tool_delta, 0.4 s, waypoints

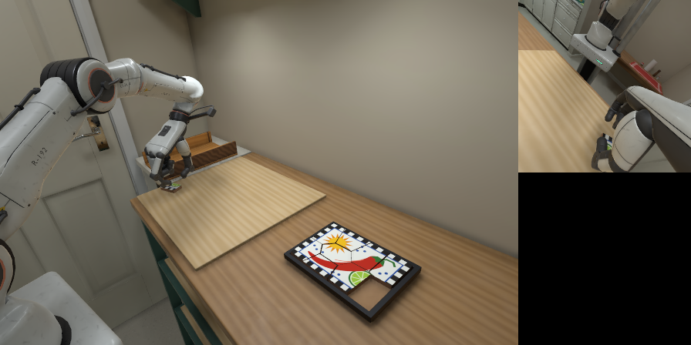R -313 406 828, -1 100 -4, -59 -3 -81, 24, tips 23 35 154, 24 98 157, 9 62 105, -14 57 94, -30 56 84. Base. Camera 455, -5 44 90, 99 11 0

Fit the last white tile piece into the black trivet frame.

R457491519501499497501t500500500i500501500m500500500l501500500 B500500500
